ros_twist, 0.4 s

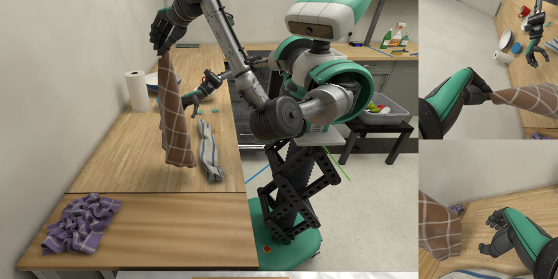R 522 -20 1080, 12 80 -59, 99 -16 -2, 50, tips 15 14 124, 21 79 125, 4 79 125, -12 80 121, -28 82 110. L 541 174 1400, 54 -4 -84, -22 96 -18, 0, tips 6 -44 124, 18 -49 125, 3 -54 128, -12 -47 122, -28 -49 109. Base. Camera 397 856 1557, 2 -82 -57, -100 -2 -1

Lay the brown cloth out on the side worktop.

right_twist: {linear: {x: 0.027, y: 0.016, z: 0.005}, angular: {x: 0.01, y: -0.01, z: 0.32}}
right_gripper: {position: 0.050}
right_thumb: {thumb_x: 0.000, thumb_y: 0.000, thumb_z: 0.000}
right_index: {index_x: 0.000, index_y: 0.000, index_z: 0.000}
right_middle: {middle_x: 0.000, middle_y: 0.000, middle_z: 0.000}
right_ring: {ring_x: 0.000, ring_y: 0.000, ring_z: 0.000}
right_little: {little_x: 0.000, little_y: 0.000, little_z: 0.000}
left_twist: {linear: {x: -0.014, y: 0.007, z: 0.000}, angular: {x: 0.15, y: -0.04, z: -0.65}}
left_gripper: {position: 0.000}
left_thumb: {thumb_x: 0.000, thumb_y: 0.000, thumb_z: 0.000}
left_index: {index_x: 0.000, index_y: 0.000, index_z: 0.000}
left_middle: {middle_x: 0.000, middle_y: 0.000, middle_z: 0.000}
left_ring: {ring_x: 0.000, ring_y: 0.000, ring_z: 0.000}
left_little: {little_x: 0.000, little_y: 0.000, little_z: 0.000}
cmd_vel: {linear: {x: 0.000, y: 0.000}, angular: {z: 0.000}}
